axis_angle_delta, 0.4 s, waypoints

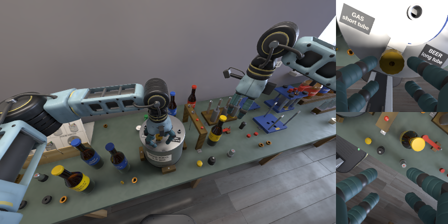R 447 -254 1071, 0 0 -100, 76 -65 0, 35, tips 18 -26 131, 19 26 131, -19 26 131, -19 -26 131. L 392 30 957, 0 0 -100, 28 -96 0, 35, tips 18 26 131, 19 -26 131, -19 -25 131, -19 25 131. Base. Head 0 45. Camera 135 -1 1370, 70 0 -71, 0 -100 0

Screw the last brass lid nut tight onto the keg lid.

right position: 0.0 0.0 0.0; gripper: 3.5; thumb: 0.0 0.0 0.0; index: 0.0 -0.1 -0.1; middle: 0.0 0.0 0.0; ring: 0.0 0.0 0.0
left position: 1.3 -1.2 -0.1; rotation: 0.00 -0.01 1.00 57.6; gripper: 3.5; thumb: 0.0 0.0 0.0; index: 0.0 0.0 0.0; middle: 0.0 0.0 0.0; ring: 0.0 0.0 0.0
